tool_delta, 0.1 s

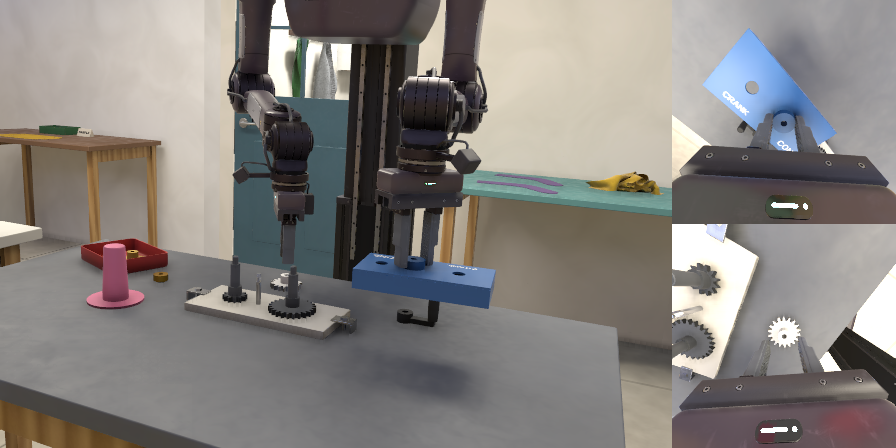R -76 297 1097, 0 100 0, -16 0 99, 40. L 118 217 818, 0 100 1, -91 0 -42, 31. Base. Camera 362, 1 21 98, 100 -5 0

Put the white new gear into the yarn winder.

R500500504500500498500 L500500500500500500469
